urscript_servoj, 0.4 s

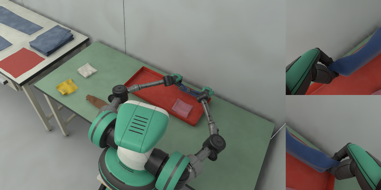R joints 90 21 -78 63 36 -50 50, 776 -89 94, 32 0 -95, 95 7 32, 1, tips 15 35 125, 25 50 126, 6 52 127, -10 43 56, -22 41 51. L joints 89 26 -78 66 38 -49 49, 772 120 91, 31 -1 -95, -95 7 -31, 0, tips 16 -38 125, 25 -52 126, 6 -47 123, -10 -43 56, -22 -41 51. Torso joints 185. Base. Camera -334 -283 1274, 55 36 -76, 57 -82 3
servoj([1.5652, 0.3731, -1.3615, 1.0936, 0.6341, -0.8704, 0.8810]) # right
rq_move(251) # right
set_thumb([0.015, 0.035, 0.125]) # right
set_index([0.025, 0.050, 0.126]) # right
set_middle([0.006, 0.052, 0.127]) # right
set_ring([-0.010, 0.043, 0.056]) # right
set_little([-0.022, 0.041, 0.051]) # right
servoj([1.5517, 0.4586, -1.3527, 1.1525, 0.6664, -0.8548, 0.8495]) # left
rq_move(255) # left
set_thumb([0.016, -0.038, 0.125]) # left
set_index([0.025, -0.052, 0.126]) # left
set_middle([0.006, -0.047, 0.123]) # left
set_ring([-0.010, -0.043, 0.056]) # left
set_little([-0.022, -0.041, 0.051]) # left
set_torso([0.185])
set_base([0.000, 0.000, 0.0000])

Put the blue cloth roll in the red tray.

servoj([1.5375, 0.3399, -1.3648, 1.0233, 0.6400, -0.8310, 0.8623]) # right
rq_move(255) # right
set_thumb([0.021, 0.077, 0.103]) # right
set_index([0.017, 0.030, 0.115]) # right
set_middle([0.004, 0.031, 0.113]) # right
set_ring([-0.011, 0.043, 0.056]) # right
set_little([-0.021, 0.041, 0.051]) # right
servoj([1.5374, 0.4320, -1.3827, 1.0900, 0.6820, -0.8119, 0.8476]) # left
set_thumb([0.020, -0.077, 0.103]) # left
set_index([0.018, -0.030, 0.116]) # left
set_middle([0.004, -0.033, 0.114]) # left
set_little([-0.021, -0.040, 0.051]) # left
